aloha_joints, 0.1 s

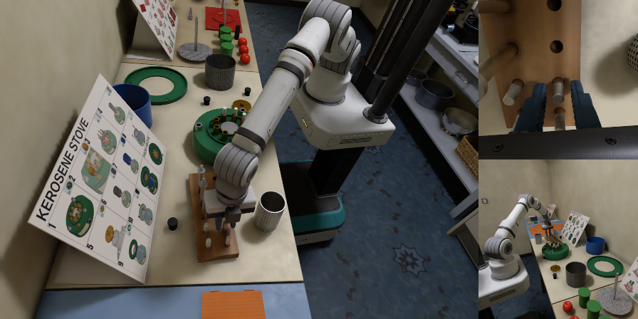R joints -45 54 69 0 57 -45, 541 477 54, 0 0 -100, -100 0 0, 26. Torso joints 474. Base. Camera 683 846 722, -25 -63 -73, -96 23 13
[-0.781, 0.945, 1.203, 0.003, 0.994, -0.793, 0.24, 0.474, 0.000, 0.000, 0.000]

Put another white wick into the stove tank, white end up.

[-0.780, 0.945, 1.201, 0.003, 0.996, -0.793, 0.00, 0.474, 0.000, 0.000, 0.000]
